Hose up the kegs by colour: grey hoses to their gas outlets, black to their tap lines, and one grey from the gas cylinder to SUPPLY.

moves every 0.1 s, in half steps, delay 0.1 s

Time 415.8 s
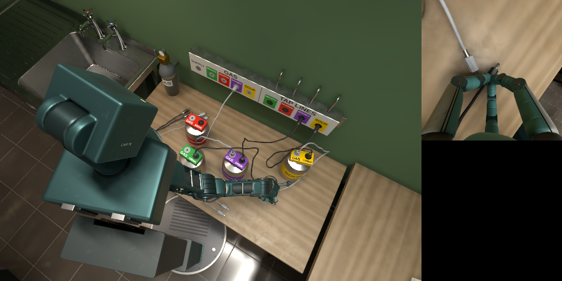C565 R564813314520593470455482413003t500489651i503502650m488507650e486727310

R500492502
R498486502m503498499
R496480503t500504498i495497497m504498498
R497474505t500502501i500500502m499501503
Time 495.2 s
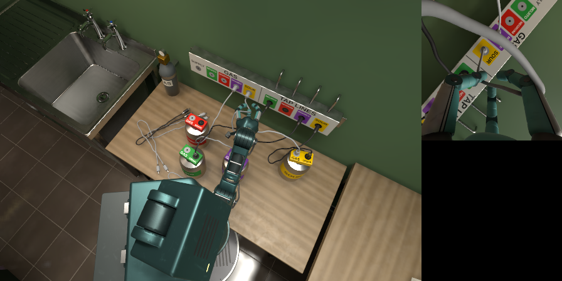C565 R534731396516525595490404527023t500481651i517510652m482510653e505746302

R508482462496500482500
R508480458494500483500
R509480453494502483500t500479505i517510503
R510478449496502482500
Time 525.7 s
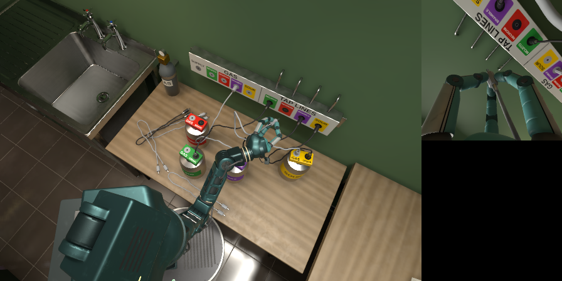C565 R550714374553502584417519552012t500484650i513507650m489507650e477752288

R453518608487478476500
R455538599476480462500
R457556588466482452500
R458578574459480449500
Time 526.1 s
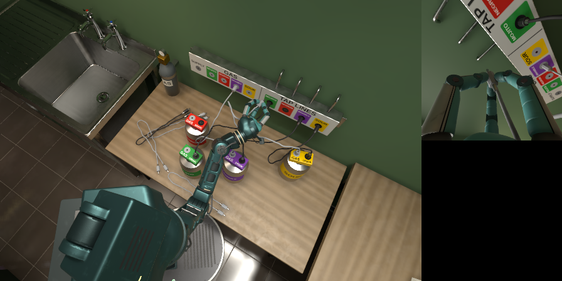C565 R541718393543502590415536539012t500484650i513507650m489507650e477750293

R460588561455480452500
R465594546457480460500
R469586537461482469500
R477572529469484478500
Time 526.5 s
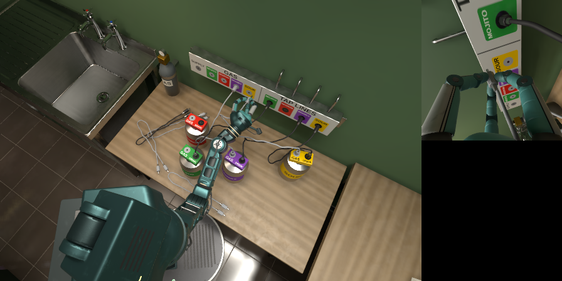C565 R531738408532519593432573508012t500484650i513507650m489507650e477749295

R486554529476488484500
R497536527486492491500
R503520524491496496500
R505510515496498499500
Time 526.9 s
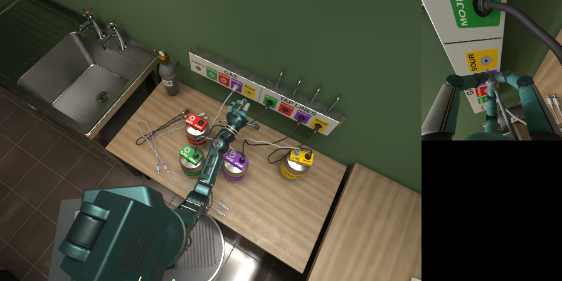C565 R529748413527529592439579493012t500484650i513507650m489507650e478748298

R506500509
R505500503
hold
R500500500
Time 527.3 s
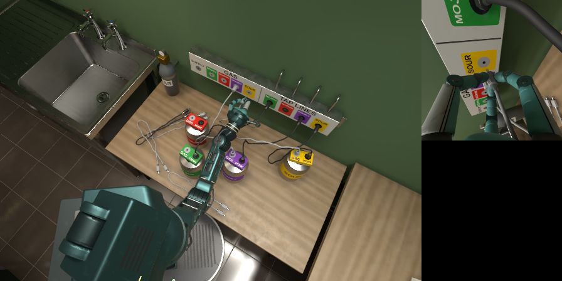C565 R530749416527531591440580491012t500484650i513507650m489507650e479747300

hold
hold
hold
hold
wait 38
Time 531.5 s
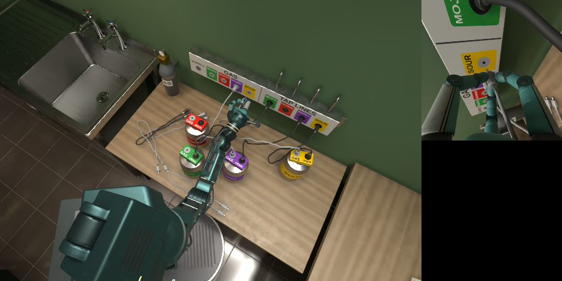C565 R530749416527531591440579491012t500484650i513507650m489507650e479747300

hold
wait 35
R509500514502502498500
R518498527504504497500
R518498527
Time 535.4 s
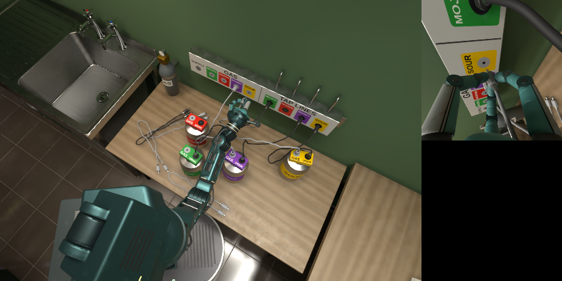C565 R530749416527531591440580491012t500484650i513507650m489507650e479746301

R512500518
R508500511
R506498509
R506500509
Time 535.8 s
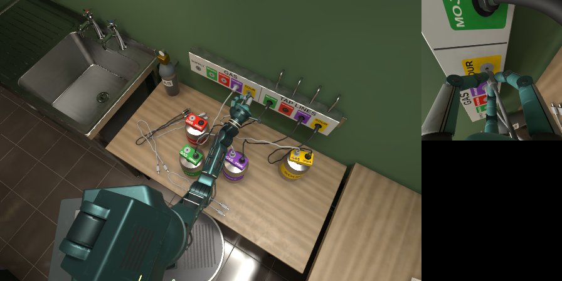C565 R533749421529529591441580493012t500484650i513507650m489507650e481743306

R506500509
R506500509
R506500509
R506500509
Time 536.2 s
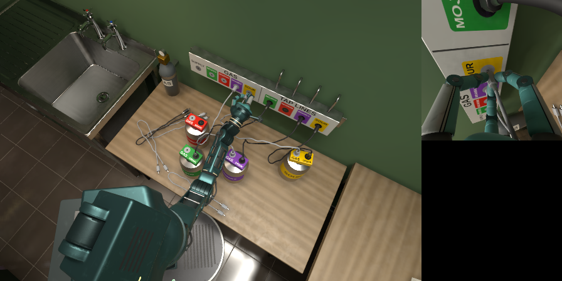C565 R534749422529529591441580493012t500485650i513507650m489507650e482742307

hold
hold
hold
Rt500535474i457475453m542476454
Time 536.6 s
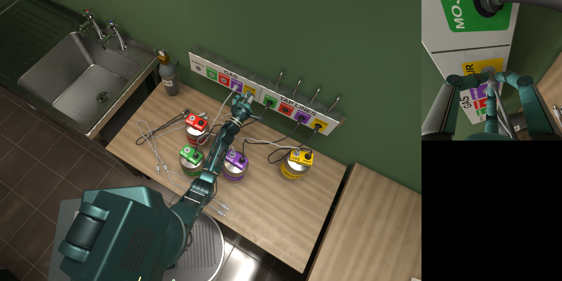C565 R534749423529529591441580493012t500485649i513507650m489507650e482741308

R500500502502502498500t500530479i460477461m539478462
R500500500507508494500t500526484i465480470m534481471
R500500498510516490500t500521488i470483477m529484478
R497500496514520487500t500515492i476486484m523488485
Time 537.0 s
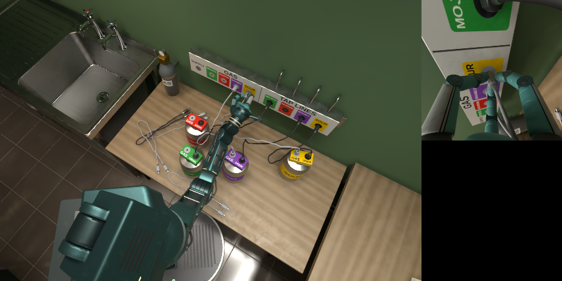C565 R534749423532526591443582497013t500484650i513507651m488507650e482741309

R497498495514520487500t500510496i483491490m516492491
R499498496511514492500t500506498i488493493m511494494
R501498496t500504498i489494494m510495495
Rt500503498i490495495m509496496
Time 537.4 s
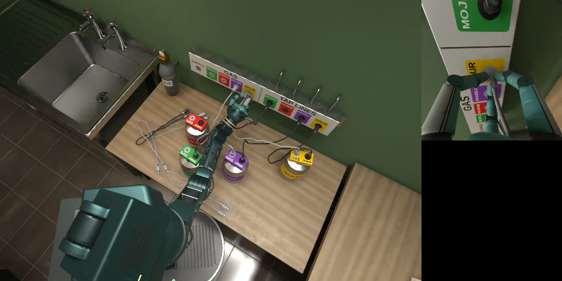C565 R534749423544516588449586509014t500484651i514508651m488507651e480739312

Rt500503499i491495496m508496497
Rt500503499m507497497
Rt500502499i492496496
Rt500511495i481489488m518490489
Rt500525484i465480470m534481471
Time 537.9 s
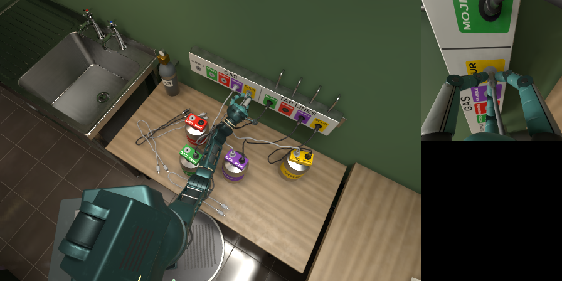C565 R534749422544516588449586510014t500484651i513508652m488507651e480739312

R502500500t500537471i455474448m544475449
Rt500536471i455474447m544475448
Ri455474447
hold
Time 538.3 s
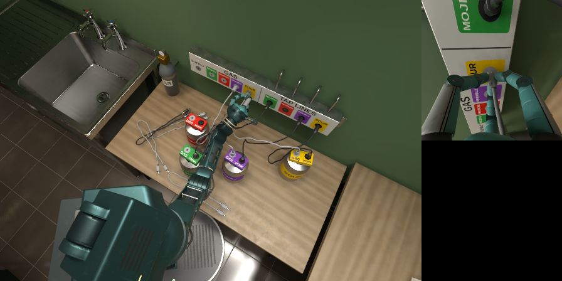C565 R534749422544516588449586510011t500486649i513507651m489506650e480739312

Rt500535473
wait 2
R503498504
R508498511
R511498516
R515500523
R518500527
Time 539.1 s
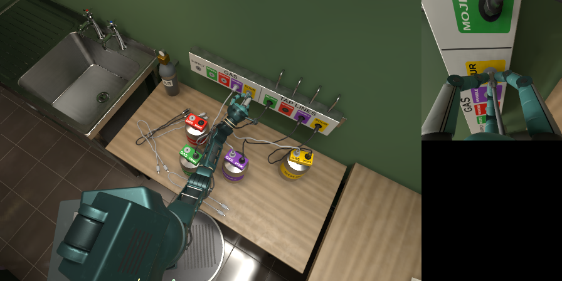C565 R535749423544516588449586510011t500486649i513507651m489506650e480738314

R518500529t500535472i455474449m543475451
R517500523
R517500525
hold
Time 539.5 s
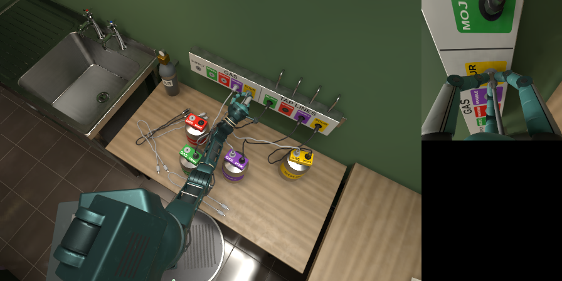C565 R535749424544516588449586510011t500486649i513507651m489507650e482735317

R517500525
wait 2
R514500518
R508500511
R505500505
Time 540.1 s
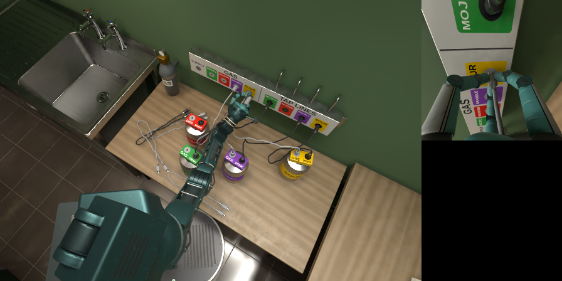C565 R535749424544516588449586510011t500486649i513507651m489507650e482735317

R502498500
R501498496
R498498492
hold
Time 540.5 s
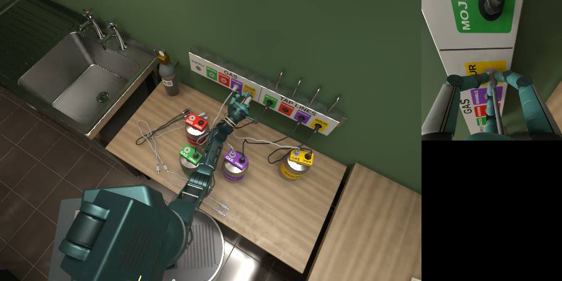C565 R535749424544517588449585510011t500486649i513507651m489507650e481738314

hold
hold
R501500496t500520488i472484479m527484479
R502498500t500500499i499500500m501500500
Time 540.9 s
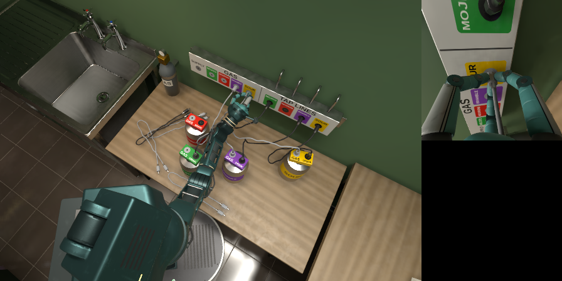C565 R535749424544517588449585510011t500486649i513507651m489507650e480738314

Rt500499500i501500500m499500500
Rt500499500
R502500502t500499500i500500499m500500499
R500500498t500498500i501501500m499500500
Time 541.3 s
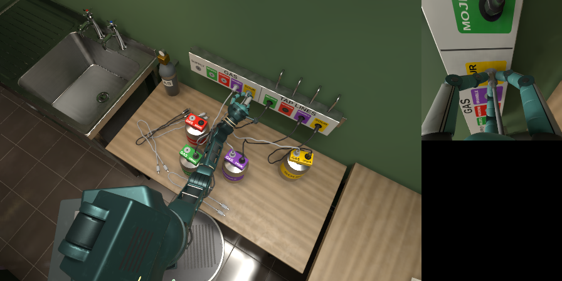C565 R535749424544516588449585510016t500484649i515509652m486508651e481737314

R494498489t500490501i508505500m492505500
R489498478t500490502i510506500m489506501
R483494469t500493502i507504500m492505501
R483486467t500498502i502501501
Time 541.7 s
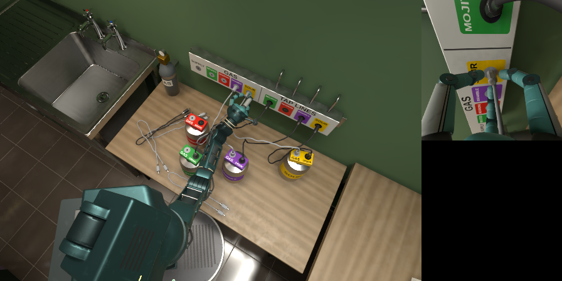C565 R534748421544516588449585510035t500474651i523513652m478513652e480740311

R482472463i500500501m499500501
R484458460t500500501
R484446462
R484436473
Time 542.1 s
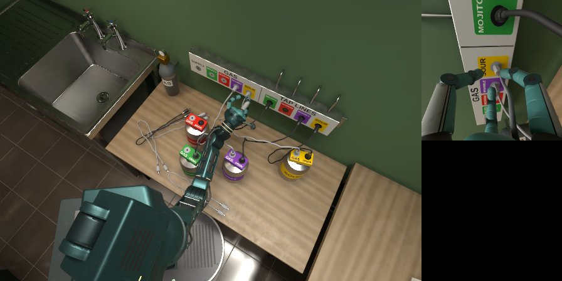C565 R531742413544517588449585510038t500473653i524514653m476514653e476746302

R482424481
R481418488
R484430491
R489448494
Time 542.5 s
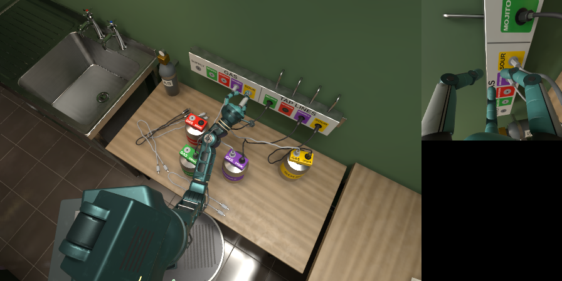C565 R527727409544516588449585510038t500473653i524514653m476514653e474748299

R495472495
hold
R500500500
hold
hold
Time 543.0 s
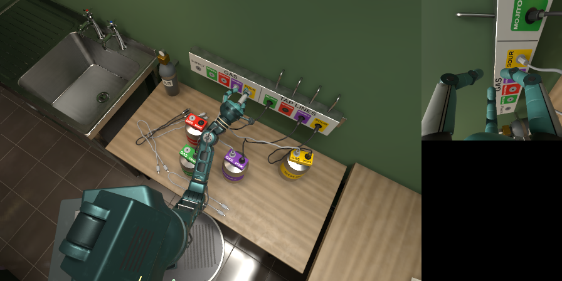C565 R526722409544516588449586510038t500473653i524514653m476514653e474748299

B499500501
B495500507
B487500520
R496498501 B477499536
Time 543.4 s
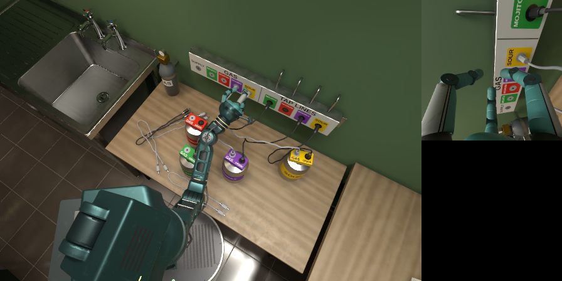C565 R523722410543516589449585509038t500473653i524514653m476514653e473748299

B468499551
R486496501 B460498561
B455497569
B451497576
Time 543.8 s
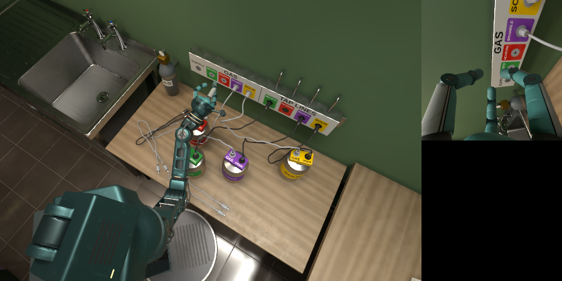C565 R486722418530516594448585501038t500473653i524514653m476514653e456748301

B450496577
B451496576
R500500498500498500500 B454497571
B458497562
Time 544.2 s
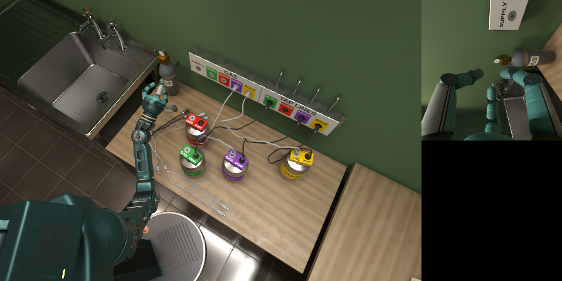C565 R430721420508516598449586490038t500473653i524514653m476514653e427748300

B464498553
B473498542
R506500501 B482499526
R509500502 B492499513
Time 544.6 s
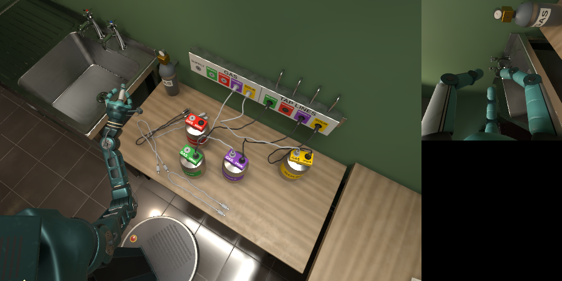C565 R393721414493516598452586483038t500473653i524514653m476514653e406748294

R511502504 B500499506
B505499511
B508500522
R498500500 B510500533
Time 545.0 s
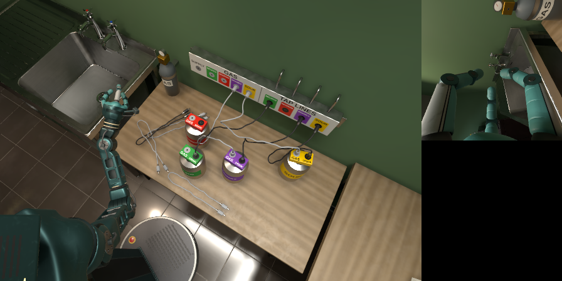C565 R390722414491516598452585481038t500473653i524514653m476514653e404748293

B513500542
B516500549
B519500557
R500500502 B522501564
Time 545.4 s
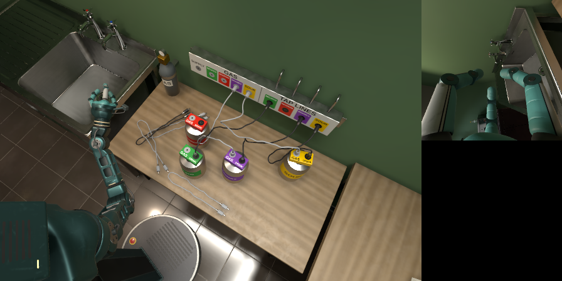C565 R374721415479516596454586476038t500473653i524514653m476514653e403748297

B524501572
B525501578
B527502583
B528502587
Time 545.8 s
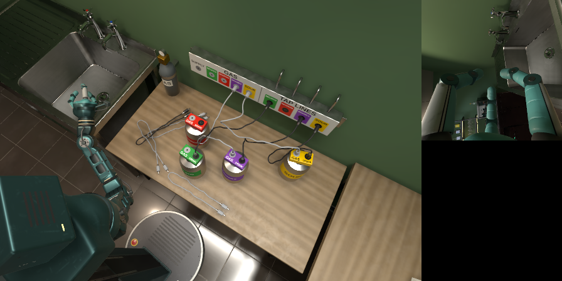C565 R349721414461516591460585467038t500473653i524514653m476514653e400748303

B530502589
R500500500 B530503591
B530503593
B530503591
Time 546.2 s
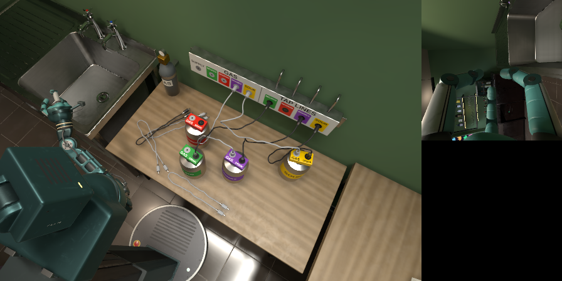C565 R318721405440516578469585458038t500473653i524514653m476514653e395748310

B530503588
B529503585
B527503582
B526503576
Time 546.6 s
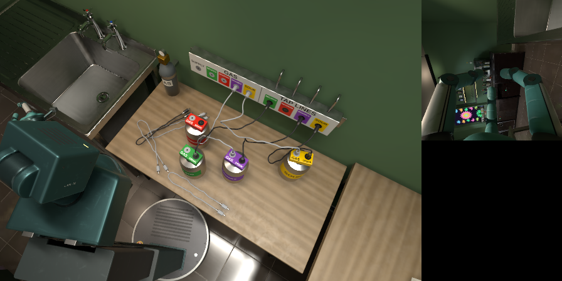C565 R290721389423516561480585452038t500473653i524514653m476514653e388748315

R500500500 B524502570
B522502563
R500500502 B520502556
B517502549
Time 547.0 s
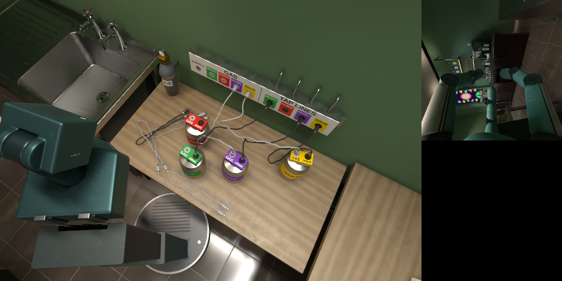C565 R271722371412516545490585449038t500473653i524514653m476514653e381748318

B514501539
B511501531
R502498500 B508501523
B505501514
